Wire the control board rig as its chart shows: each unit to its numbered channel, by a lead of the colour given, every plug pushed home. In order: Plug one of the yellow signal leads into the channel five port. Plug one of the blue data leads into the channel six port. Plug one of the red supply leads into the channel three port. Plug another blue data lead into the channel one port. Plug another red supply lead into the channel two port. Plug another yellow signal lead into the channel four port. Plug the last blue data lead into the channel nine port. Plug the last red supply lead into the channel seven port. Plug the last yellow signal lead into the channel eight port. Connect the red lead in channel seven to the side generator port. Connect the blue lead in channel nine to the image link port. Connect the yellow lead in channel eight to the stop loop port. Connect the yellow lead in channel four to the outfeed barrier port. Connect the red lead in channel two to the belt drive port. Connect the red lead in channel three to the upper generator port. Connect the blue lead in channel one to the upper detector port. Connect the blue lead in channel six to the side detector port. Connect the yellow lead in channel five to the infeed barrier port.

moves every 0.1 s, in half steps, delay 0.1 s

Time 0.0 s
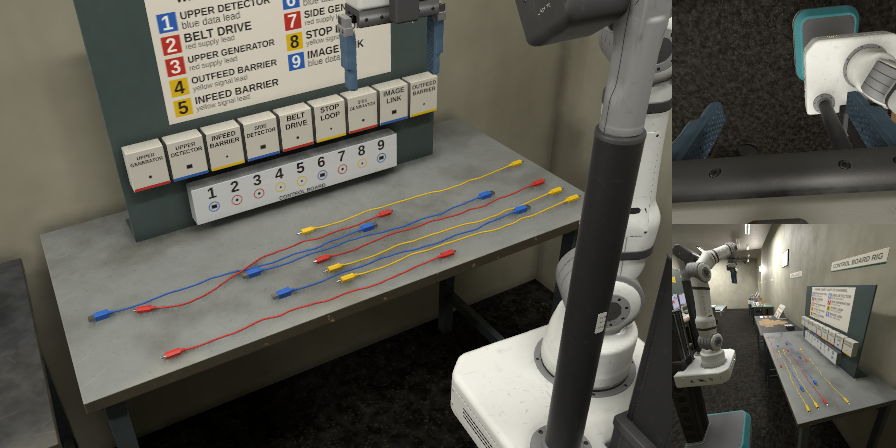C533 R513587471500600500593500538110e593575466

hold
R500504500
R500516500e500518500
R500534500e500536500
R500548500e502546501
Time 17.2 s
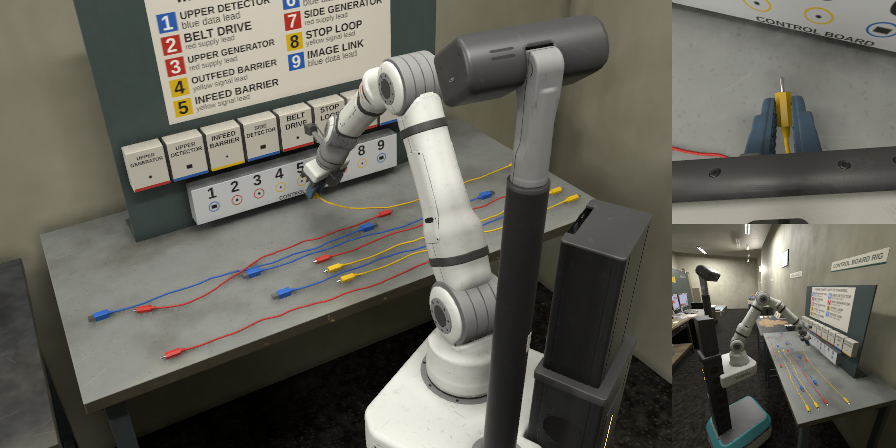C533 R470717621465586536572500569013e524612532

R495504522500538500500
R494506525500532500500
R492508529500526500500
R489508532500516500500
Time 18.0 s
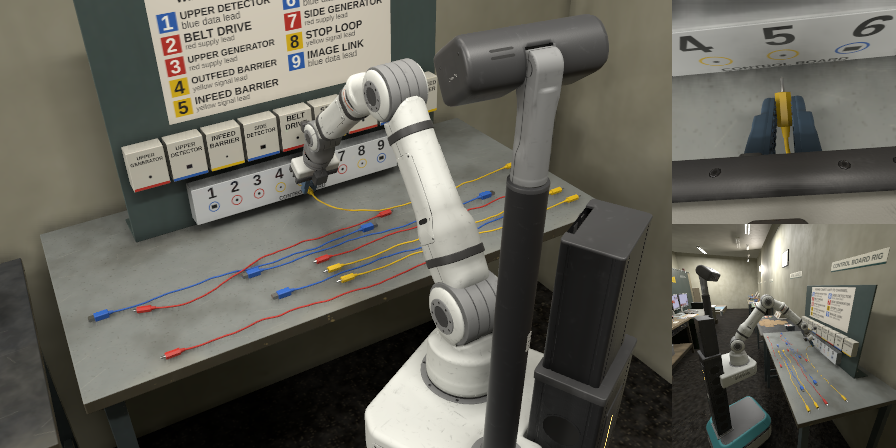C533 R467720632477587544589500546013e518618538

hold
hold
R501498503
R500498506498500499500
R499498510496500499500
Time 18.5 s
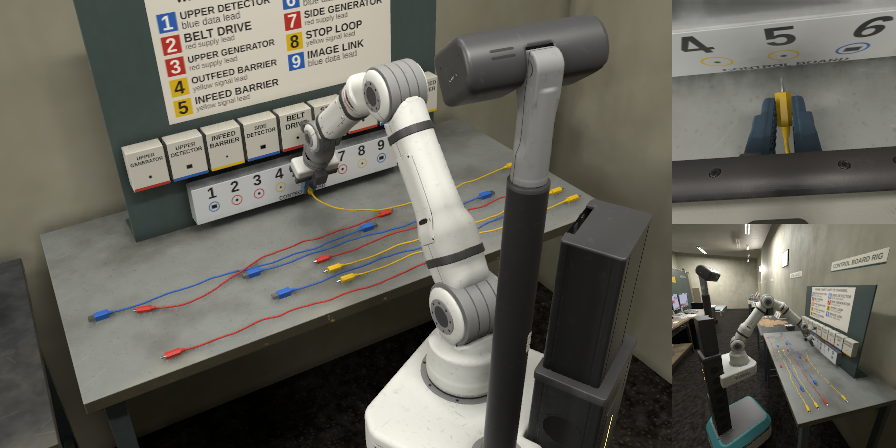C533 R467720632477587544589500546013e518618538

R497498509496498499500
R499498510496498499500
R499498510496500499500
R496498511
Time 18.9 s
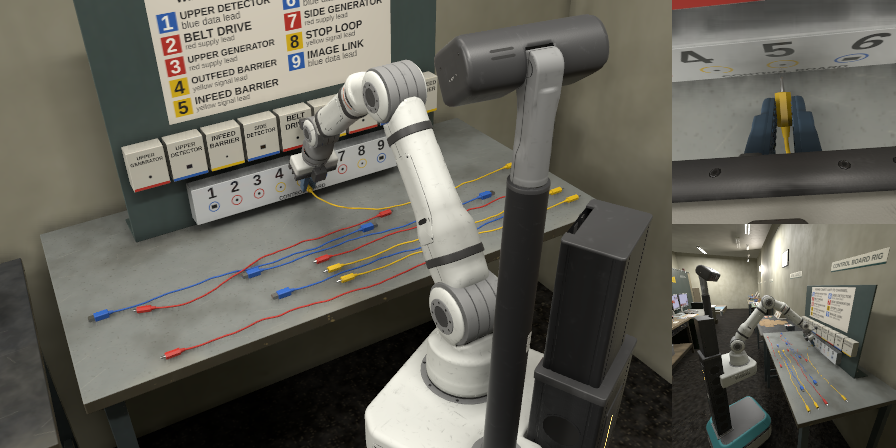C533 R466719634477588542588501547013e518619540

R496498511
R497500509
R495500509
R495500509
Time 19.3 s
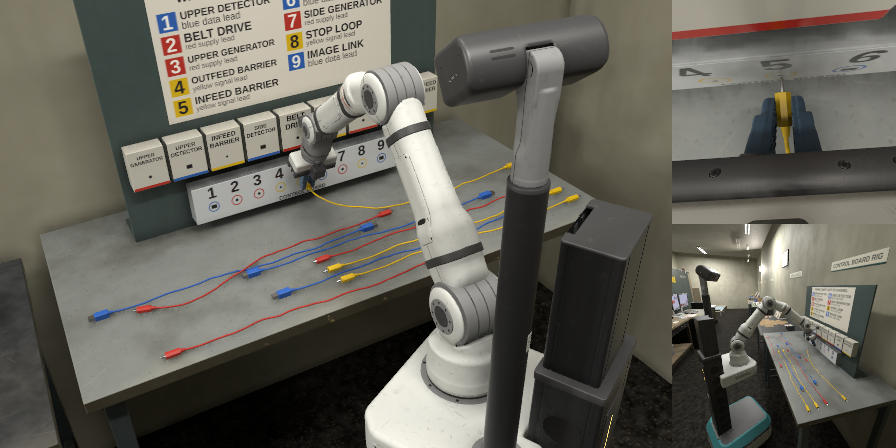C533 R466719636478588541589501546013e517621541

R495500509
R494498511
R494498513
R493498515
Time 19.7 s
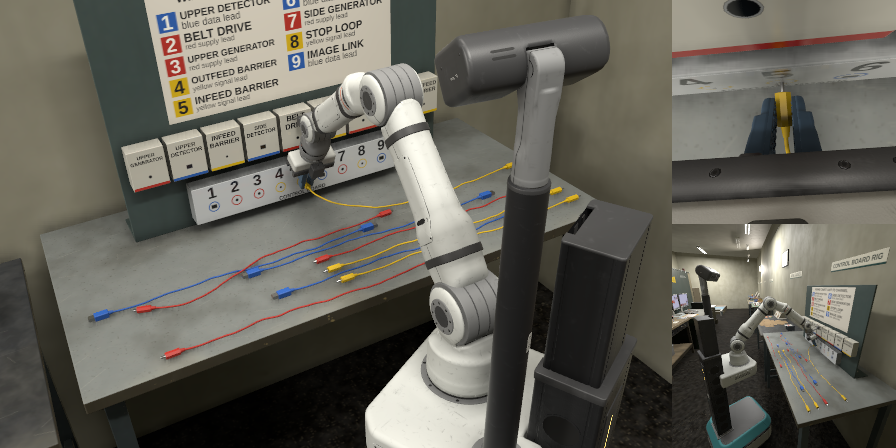C533 R465719637478589541589501546013e516622543

R493498515
R492498516502500501500
R492498516
R493498515
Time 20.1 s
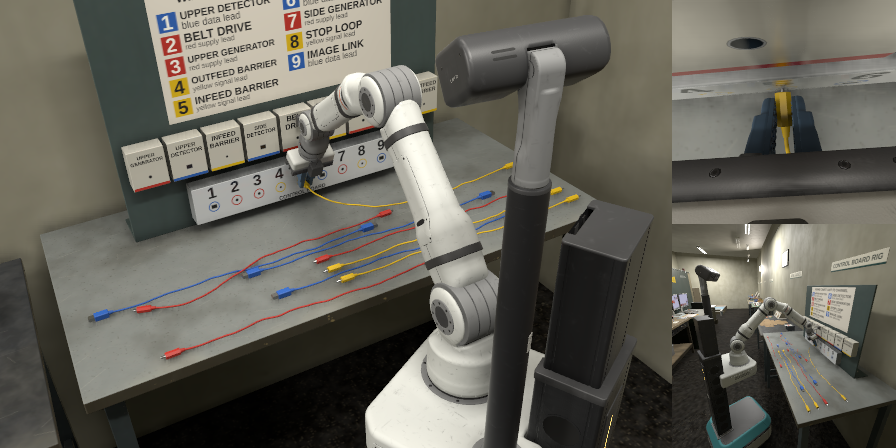C533 R464719639479589540589501546013e516623544

hold
hold
R499498504
R500498500
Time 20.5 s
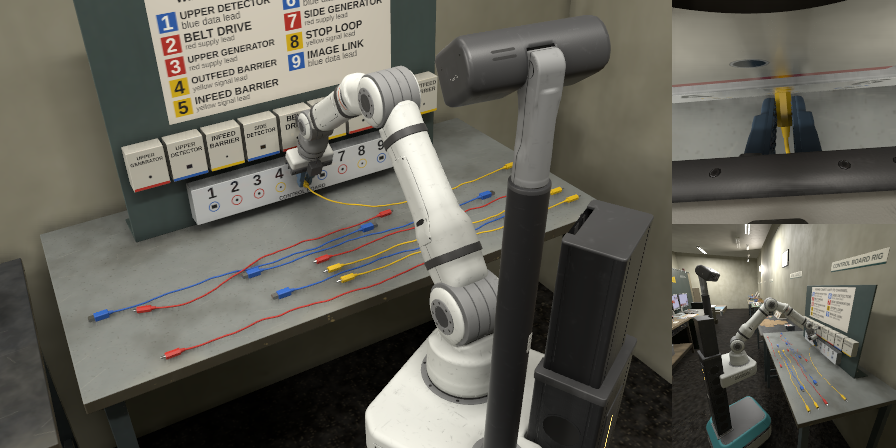C533 R464719639479589540589501546013e515623544

R501498498
hold
hold
R501498498500500500511
hold
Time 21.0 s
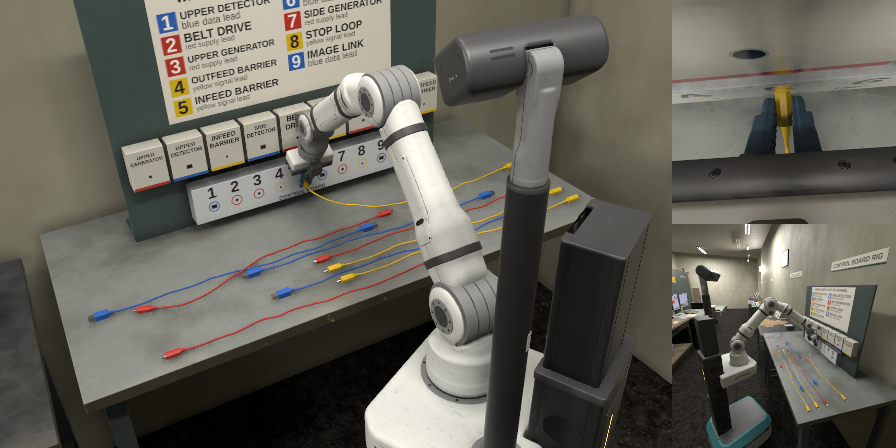C533 R464719639478589541589500546013e516623544

hold
hold
R504492495
R509476486
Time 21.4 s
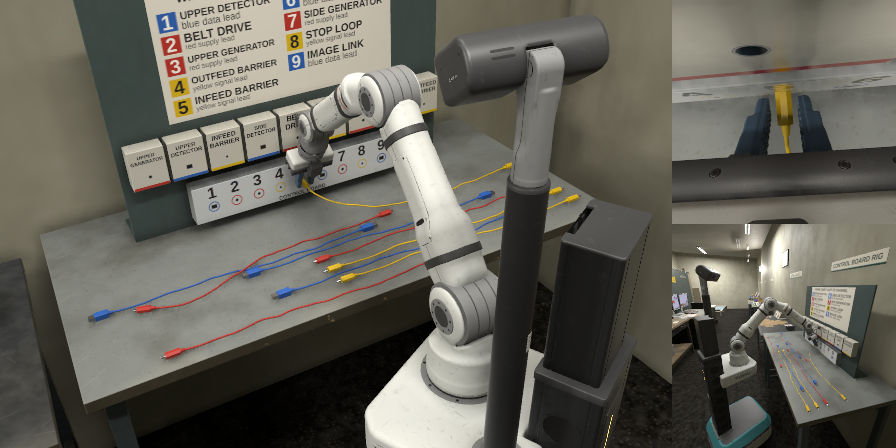C533 R464719639478589541589500546024e516623543

R516462470
R525456451
R529460444500504500500
R530470447500514500500
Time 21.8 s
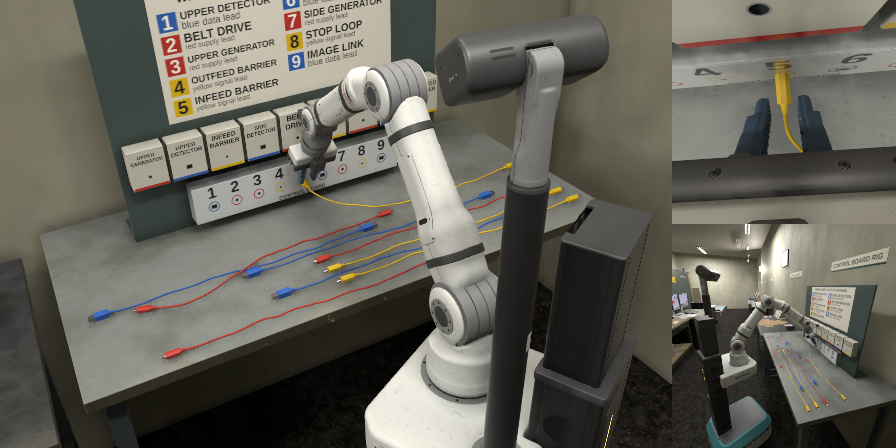C533 R467713633478588541589500546024e519617537

R527484456500526500500
R522492467500534500500
R519496475501536498500
R518498477501538498500
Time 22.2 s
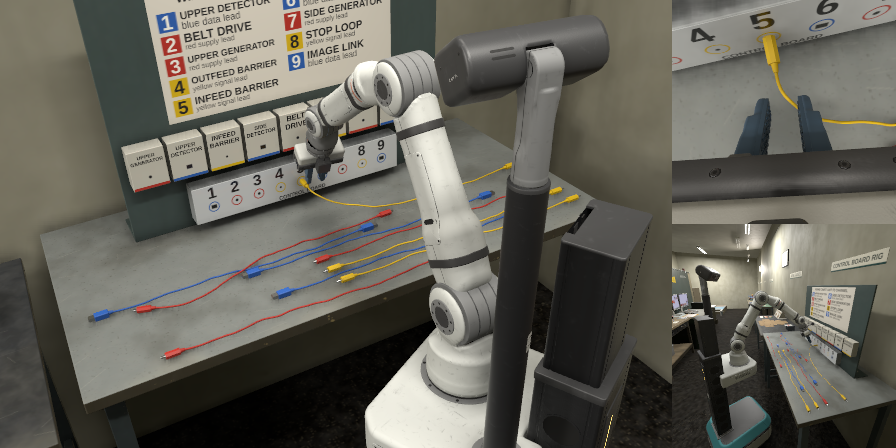C533 R472708624484588545595501532024e522611528

R518498477500538500500
R519500475500538500500
R520504477500538500500
R521506475500538500500
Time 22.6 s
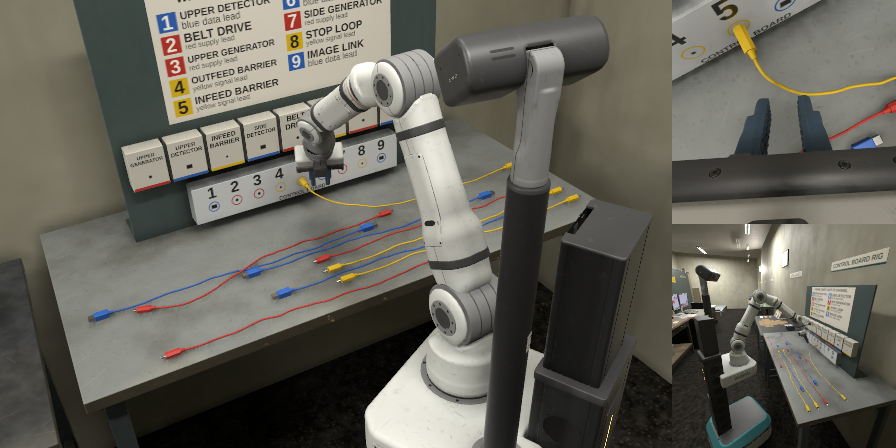C533 R476708619497588547600500505024e522609524

R521506475501538498500
R521506475501538498500
R520510477501538498500
R520510477500538500500
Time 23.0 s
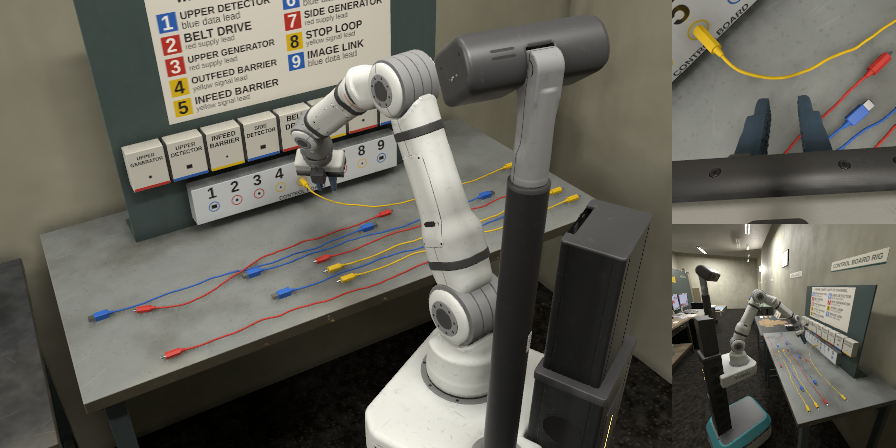C533 R481710614510588547598500479024e520609523

R520512477500538500500
R520512477501538498500
R520514477501538498500
R522514478501538498500
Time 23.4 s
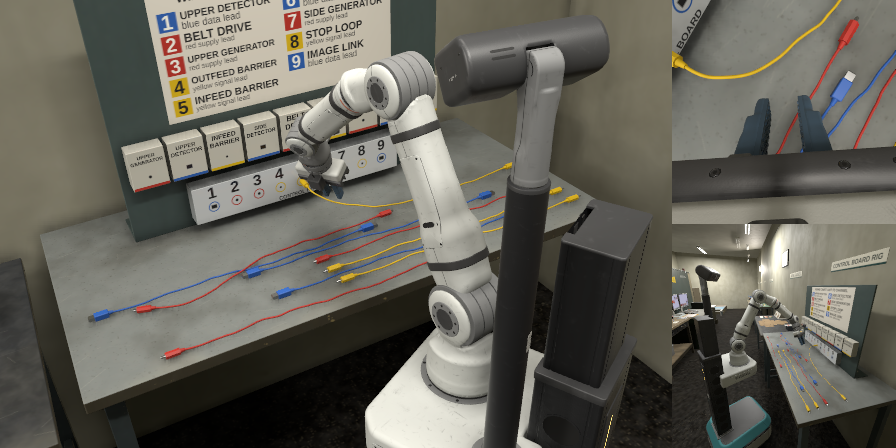C533 R485712609523587543588500453024e519610523

R522514478500538500500
R522514480500538500500
R521514482501538498500
R521516482501536498500
